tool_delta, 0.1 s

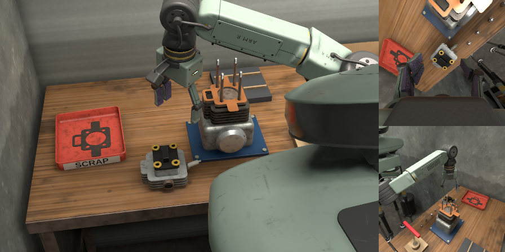R -34 661 812, -4 100 8, 74 8 -66, 83. Base. Camera 846, -1 66 75, 100 2 0

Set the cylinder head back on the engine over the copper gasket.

R478500526496497455500 B500500500
